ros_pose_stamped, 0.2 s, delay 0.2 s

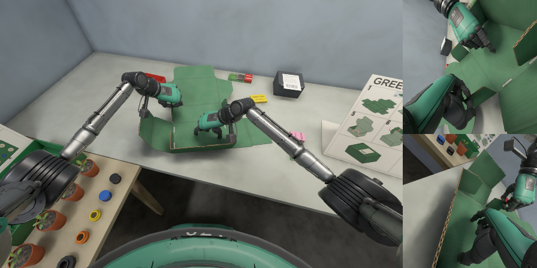R 490 -15 16, 12 -2 -99, 18 98 0, 55, tips 14 0 124, 16 96 125, 6 44 73, -9 41 64, -22 39 58. L 606 140 66, 40 14 -91, -17 98 7, 0, tips 18 -38 106, 19 -51 109, 7 -43 69, -10 -40 61, -21 -40 55. Base. Head 1 51. Camera 102 1 569, 58 2 -81, 2 -100 0
right_pose: {position: {x: 0.4899, y: -0.0145, z: 0.0162}, orientation: {x: 0.092, y: 0.994, z: -0.007, w: 0.062}}
right_gripper: {position: 0.0553}
right_thumb: {thumb_x: 0.0136, thumb_y: -0.0004, thumb_z: 0.1241}
right_index: {index_x: 0.0155, index_y: 0.0960, index_z: 0.1249}
right_middle: {middle_x: 0.0060, middle_y: 0.0438, middle_z: 0.0727}
right_ring: {ring_x: -0.0095, ring_y: 0.0407, ring_z: 0.0643}
right_little: {little_x: -0.0216, little_y: 0.0391, little_z: 0.0581}
left_pose: {position: {x: 0.6063, y: 0.1395, z: 0.0656}, orientation: {x: -0.077, y: 0.974, z: 0.054, w: 0.208}}
left_gripper: {position: 0.0000}
left_thumb: {thumb_x: 0.0182, thumb_y: -0.0377, thumb_z: 0.1063}
left_index: {index_x: 0.0191, index_y: -0.0514, index_z: 0.1088}
left_middle: {middle_x: 0.0068, middle_y: -0.0432, middle_z: 0.0691}
left_ring: {ring_x: -0.0098, ring_y: -0.0402, ring_z: 0.0610}
left_little: {little_x: -0.0209, little_y: -0.0403, little_z: 0.0551}
base: {forward: 0.0000, left: 0.0000, turn_left: 0.000}
head: {pan: 0.024, tilt: 0.886}

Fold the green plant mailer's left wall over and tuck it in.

right_pose: {position: {x: 0.4897, y: -0.0180, z: 0.0025}, orientation: {x: 0.094, y: 0.994, z: -0.027, w: 0.057}}
right_gripper: {position: 0.0552}
right_thumb: {thumb_x: 0.0151, thumb_y: -0.0006, thumb_z: 0.1245}
right_index: {index_x: 0.0146, index_y: 0.0941, index_z: 0.1255}
right_middle: {middle_x: 0.0061, middle_y: 0.0438, middle_z: 0.0724}
right_ring: {ring_x: -0.0095, ring_y: 0.0408, ring_z: 0.0638}
right_little: {little_x: -0.0214, little_y: 0.0391, little_z: 0.0582}
left_pose: {position: {x: 0.5605, y: 0.1312, z: 0.0663}, orientation: {x: -0.074, y: 0.958, z: 0.059, w: 0.271}}
left_thumb: {thumb_x: 0.0200, thumb_y: -0.0545, thumb_z: 0.0945}
left_index: {index_x: 0.0240, index_y: -0.0324, index_z: 0.0926}
left_middle: {middle_x: 0.0068, middle_y: -0.0432, middle_z: 0.0647}
left_ring: {ring_x: -0.0097, ring_y: -0.0407, ring_z: 0.0575}
left_little: {little_x: -0.0212, little_y: -0.0411, little_z: 0.0521}
base: {forward: -0.0001, left: 0.0001, turn_left: 0.000}
